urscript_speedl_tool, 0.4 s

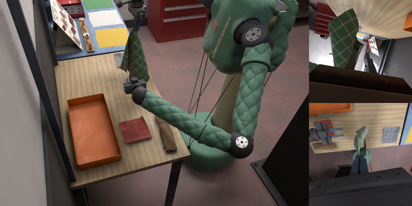R -54 734 1246, 0 100 0, -44 0 90, 2. L -80 976 1113, -29 31 90, -95 0 -31, 24. Base. Camera 2011, 4 72 70, 100 -5 0

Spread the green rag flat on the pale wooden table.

speedl(in_tool([0.000, 0.000, 0.000, 0.00, 0.00, 0.00]), a=5) # right
rq_move(255) # right
speedl(in_tool([0.000, 0.000, 0.000, 0.00, 0.00, 0.00]), a=5) # left
rq_move(200) # left
set_base([0.000, 0.000, 0.000])
